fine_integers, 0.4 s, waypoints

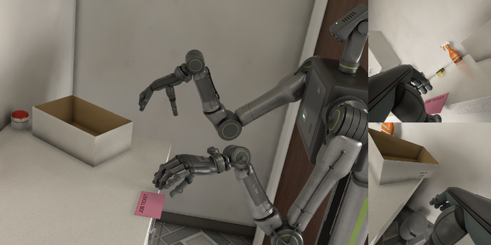R 703 -90 92, 0 0 -100, 100 0 0, 114, tips 18 -13 147, 25 124 148, 5 125 149, -15 125 145, -33 123 122. L 605 373 37, 56 33 -76, -66 -38 -65, 60, tips 17 -17 148, 25 -95 149, 5 -95 149, -15 -95 145, -33 -97 130. Camera 545 1534 783, 3 -91 -41, -99 -9 14
70292,-8986,9177,-22214,-22209,41,11420,1774,-1264,14698,2510,12407,14843,469,12464,14914,-1494,12508,14473,-3344,12295,12239,60545,37254,3709,-21609,12437,-4515,5998,1731,-1700,14795,2493,-9468,14934,488,-9490,14949,-1485,-9495,14475,-3324,-9720,13018

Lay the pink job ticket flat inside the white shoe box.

70300,-8983,9161,-22219,-22206,18,11420,1774,-1263,14699,2510,12407,14843,469,12463,14914,-1494,12507,14473,-3344,12294,12240,61100,37197,-1180,-21620,12450,-4531,6016,1742,-1732,14795,2489,-9417,14934,492,-9426,14943,-1480,-9460,14474,-3316,-9673,13013
